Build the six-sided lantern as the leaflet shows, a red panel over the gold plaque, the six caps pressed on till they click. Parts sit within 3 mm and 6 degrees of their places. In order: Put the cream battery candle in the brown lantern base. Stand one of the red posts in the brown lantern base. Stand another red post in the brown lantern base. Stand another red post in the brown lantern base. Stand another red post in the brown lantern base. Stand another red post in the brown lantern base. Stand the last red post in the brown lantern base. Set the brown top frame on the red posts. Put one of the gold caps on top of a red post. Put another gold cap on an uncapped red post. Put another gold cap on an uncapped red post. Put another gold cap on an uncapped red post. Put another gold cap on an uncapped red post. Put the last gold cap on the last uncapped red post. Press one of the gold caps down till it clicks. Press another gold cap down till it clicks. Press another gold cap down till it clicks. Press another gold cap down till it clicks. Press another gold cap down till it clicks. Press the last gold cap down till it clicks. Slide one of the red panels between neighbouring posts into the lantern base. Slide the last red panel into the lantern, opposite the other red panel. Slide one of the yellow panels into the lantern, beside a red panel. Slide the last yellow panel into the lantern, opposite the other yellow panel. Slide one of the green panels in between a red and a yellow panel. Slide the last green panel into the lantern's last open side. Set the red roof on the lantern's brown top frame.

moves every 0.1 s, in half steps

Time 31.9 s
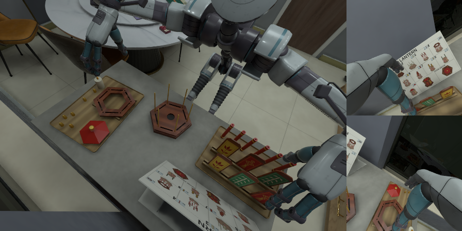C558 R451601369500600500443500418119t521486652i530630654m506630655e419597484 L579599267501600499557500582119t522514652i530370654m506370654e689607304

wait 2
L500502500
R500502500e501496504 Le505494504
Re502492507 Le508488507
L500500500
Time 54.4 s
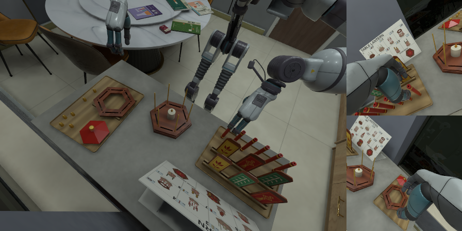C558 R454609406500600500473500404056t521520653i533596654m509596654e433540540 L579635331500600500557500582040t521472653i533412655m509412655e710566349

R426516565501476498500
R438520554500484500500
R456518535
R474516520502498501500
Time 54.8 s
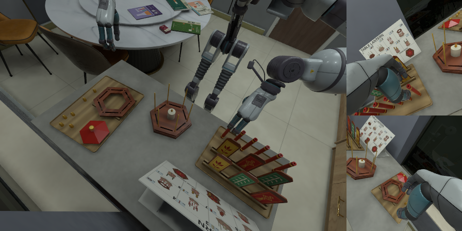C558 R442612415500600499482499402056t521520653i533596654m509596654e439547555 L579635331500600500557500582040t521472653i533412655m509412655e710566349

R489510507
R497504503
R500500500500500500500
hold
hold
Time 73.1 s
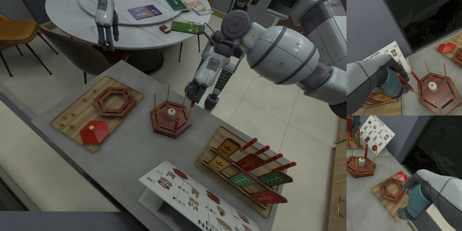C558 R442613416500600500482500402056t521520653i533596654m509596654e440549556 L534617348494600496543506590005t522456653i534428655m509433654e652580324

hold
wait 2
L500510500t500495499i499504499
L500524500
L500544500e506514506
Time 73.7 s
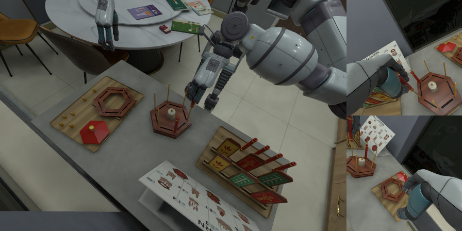C558 R442613416500600500482500402056t521520653i533596654m509596654e440549556 L534619348494600496543506590005t521456653i534428655m509433654e652581324

L501558498e510520508
L501574498e510530512
L500588500e512540515
L500590500e512540515
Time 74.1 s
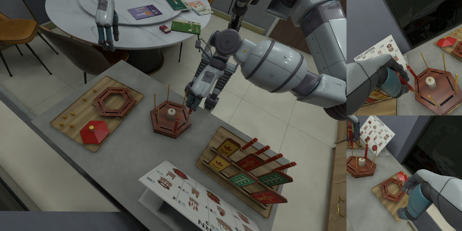C558 R442613416500600500482500402056t521520653i533596654m509596654e440549556 L534633348494600496543506590005t521456653i534429655m509433654e654587326

L500590500e512538515
L503578499e510532514
L500558500
L502542501
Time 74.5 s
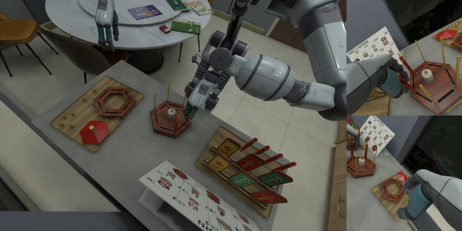C558 R442613416500600500482500402056t521520653i533596654m509596654e440549556 L534648348494600496543506590005t521456653i534429655m509433654e656593329

L500528500
L500514500
hold
hold
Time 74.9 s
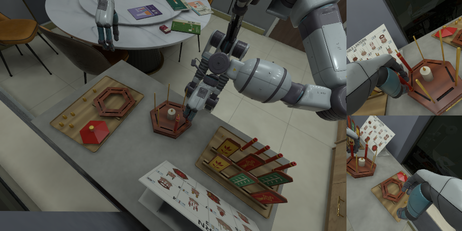C558 R442613416500600500482500402056t521520653i533596654m509596654e440549556 L534652348493600496543506590005t521456653i534429655m509433654e656595330

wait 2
Lt501497500i499502500m500501500
L500500500t501500500i500500501m500501500
Lt500501500i500499500m500499500
hold
Lt500501500i500499499m500498500
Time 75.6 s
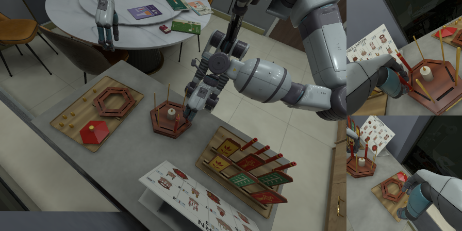C558 R442613416500600500482500402056t521520653i533596654m509596654e440549556 L534652348493600496543506590007t521457653i534427655m509432654e656595330

L500498500t500501500i500499500m500498500
L500490500t500505500i500495500m500494500
L500478500t500509500i500492500m500488500
L500456500t500511500i500490499m500486500
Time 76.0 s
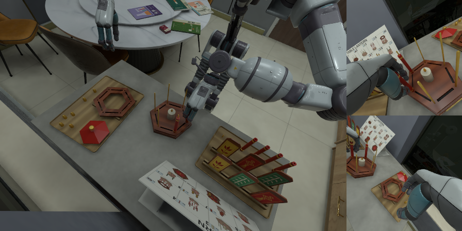C558 R442613416500600500482500402056t521520653i533596654m509596654e440549556 L534649348493600496543506590021t521463653i534421655m509423654e656594329

L500436500t500512500i500489500m500486500e494468487
L500418500t500508500m500491500e491460484
L501412498t500504500e489458483
L505422498e496464488
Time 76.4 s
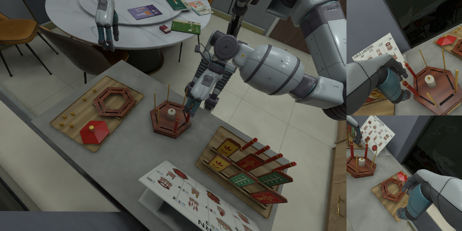C558 R442613416500600500482500402056t521520653i533596654m509596654e440549556 L535633348493600496543507590040t521473653i534412655m509412654e655588327

L513438492e510466491
L536454481503502499500
L562468469
L586474456501504498500
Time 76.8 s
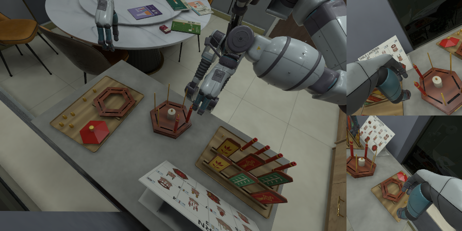C558 R441614416500600500482500402056t521520653i533596654m509596654e440549556 L541625345494600497543506590040t521473653i534412655m509412654e663581326

L598484452501508498500e632448535
L603492450503508497500e639444545
L601498449503508497500e637444556
L601504449503508497500e630446564
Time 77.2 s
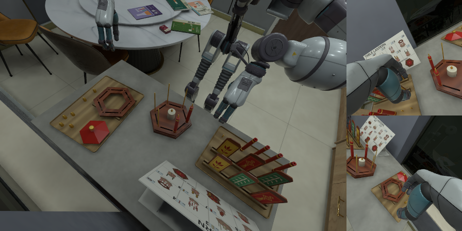C558 R442613416500600500482500402056t521520653i533596654m509596654e440549556 L561623335496600498548504587040t521473653i534412655m509412654e689571335

L602508447503510497500
L602512447503510497500
L599514448501508498500
L599524450501506498500
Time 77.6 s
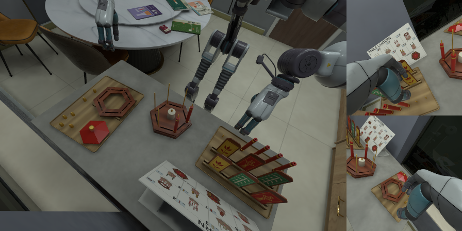C558 R442613416500600500482500402056t521520653i533596654m509596654e440549556 L583626324499600499555502584040t521473653i534412655m509412654e712560349

L595530453501506498500
L582536459503504499500
L565538468500504500500
L542534477500502500500
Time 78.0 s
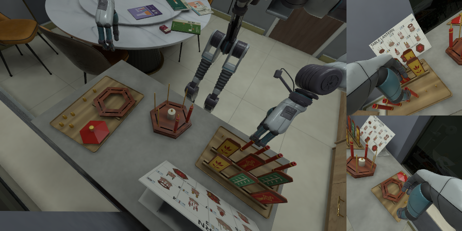C558 R442613416500600500482500402056t521520653i533596654m509596654e440549556 L599633317500600500558500582040t521473653i534412655m509412654e724553362

L524526487
L508514494
hold
hold
hold
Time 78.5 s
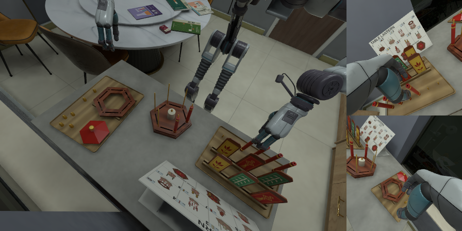C558 R442613416500600500482500402056t521520653i533596654m509596654e440549556 L601635316500600500558500582040t521473653i534412655m509412654e725552363

L498508499t500495500i499505500m500503500
L498520499t500493500i499506500m500505500
L498540499i500507500
L499554497t500495500i500506500m500505500
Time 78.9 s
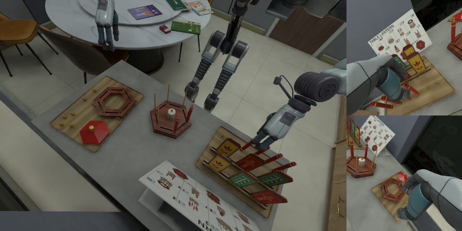C558 R442613416500600500482500402056t521520653i533596654m509596654e440549556 L600638316500600500558500582032t521468653i533417655m509415654e725553362

L501568498t500496500i500506500m500505500
L501570498t500496500i500507499m500505500
L500564500t500496500i500507499m500505500
L500552500t500496500i500506500m500505500
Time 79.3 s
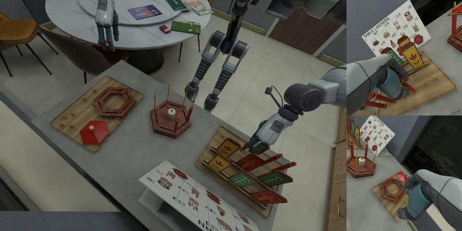C558 R442613416500600500482500402056t521520653i533596654m509596654e440549556 L600651315500600500558500582020t521463653i534424655m509421654e722557359

L501536503t500496500i500504500m500505500
L502524501t500496500i500504500m500505500
L500512500t500495500i500505500m500505500
Lt500495500i500505500m500505500
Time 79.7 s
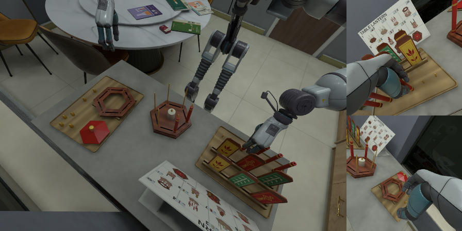C558 R442613416500600500482500402056t521520653i533596654m509596654e440549556 L600658315500600500558500582009t522458653i534431655m509428654e721559358

Lt499500500i499500500m500502500
Lt500496499i499501499m500501499
Lt500494498i499501499m500502499
Lt501494498m500501499
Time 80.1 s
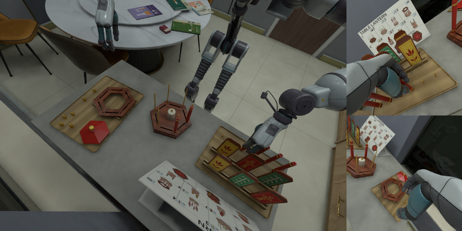C558 R442613416500600500482500402056t521520653i533596654m509596654e440549556 L600658315500600500558500582007t521457654i533431655m509428655e721559358

Li500503500m500503499
L500496500t500496499i500503499
L500486500
L500464500
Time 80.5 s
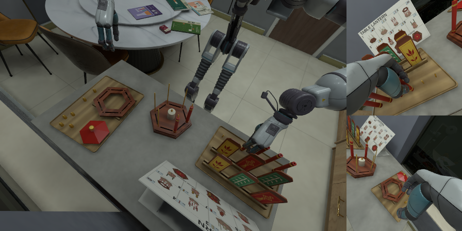C558 R442613416500600500482500402056t521520653i533596654m509596654e440549556 L600657315500600500558500582006t522457653i534433654m509429655e721559359

L500440500t500495499
L500422500i500501500
L497416501
L482418504t500494499
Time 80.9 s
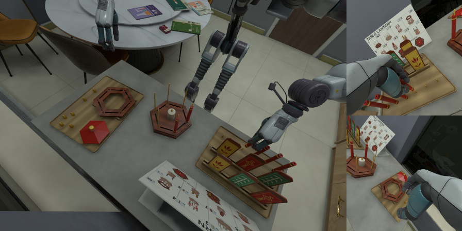C558 R442613416500600500482500402056t521520653i533596654m509596654e440549556 L600643315500600499558501582006t522457653i534432655m509429655e724554361

L458428510i499502499
L433438516t500495499
L412444520m499504498e444528442
L401448522
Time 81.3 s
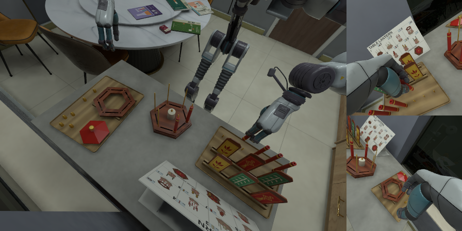C558 R442613416500600500482500402056t521520653i533596654m509596654e440549556 L589630318499600500557500582006t522457654i534432654m509429655e718558355

L394450524
L392460527500500500500t500494498
L393462525m500503499
L393464525e393530432
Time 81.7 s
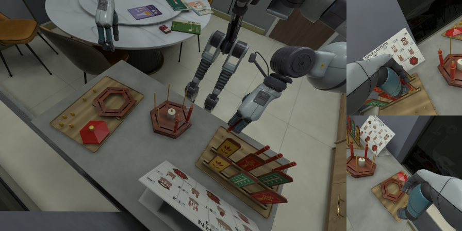C558 R442613416500600500482500402056t521520653i533596654m509596654e440548556 L568621323499600500557501582005t522456653i533433654m509429654e700565341

L392466527e385524435
L391468527497502501500e379520442
L390472529e378522448
L391472527e374518455
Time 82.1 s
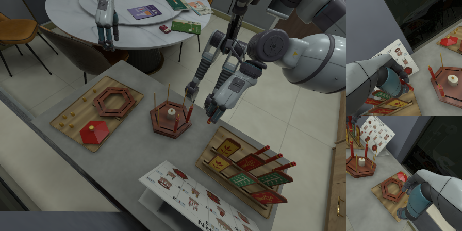C558 R442613416500600500482500402056t521520653i533596654m509596654e440549556 L546615328498600499558502582005t522456653i533432654m509429655e676570329

L391474527e374514461
L391478527e371510469
L391482527497500501500e373508476
L390484529e374506483
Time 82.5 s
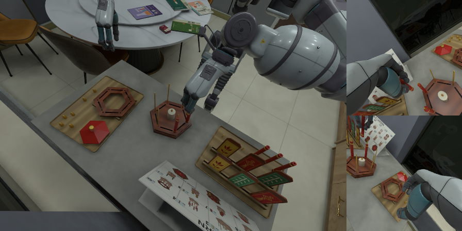C558 R442613416500600500482500402056t521520653i533596654m509596654e440548556 L524610333498600499558502582005t522456653i533432654m509429655e651572322

L390490529e376506490
L396494524e384504497
L410504521e402506501
L433510516e428508504
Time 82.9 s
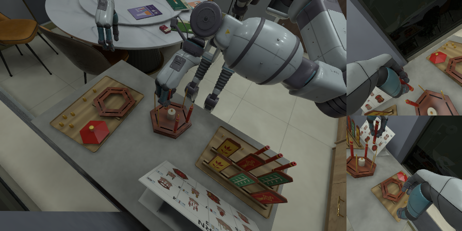C558 R442613416500600500482500402056t521520653i533596654m509596654e440549556 L506609337498600499558502582005t522456653i533432654m509429655e628573320

L455512512
L477508505
hold
hold
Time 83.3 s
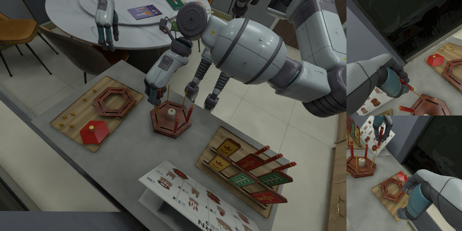C558 R442613416500600500482500402056t521520653i533596654m509596654e440549556 L497611339498600498558503582005t522456653i533432654m509429655e621574321

L502500501499500502500
hold
hold
hold
hold
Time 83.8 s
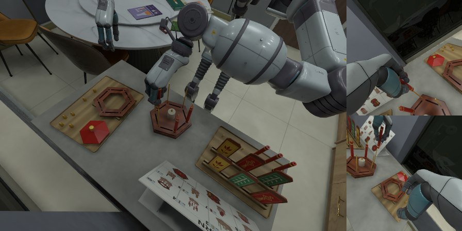C558 R442613416500600500482500402056t521520653i533596654m509596654e440549556 L497611339497600498558503582005t522456653i533432654m509429655e622574321

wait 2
L499504502499500497500
L499508502498500495500
L499510504496500494500
L499510504496500494500
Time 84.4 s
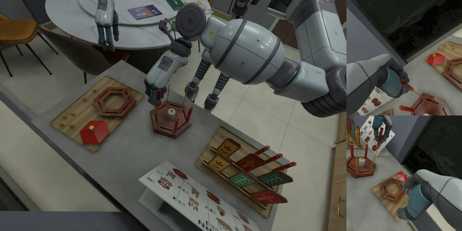C558 R442613416500600500482500402056t521520653i533596654m509596654e440549556 L497612340499600497558503582005t522456653i533432654m509429655e620574321

L501514504
L500518500
L500520500498500499500
L500520500
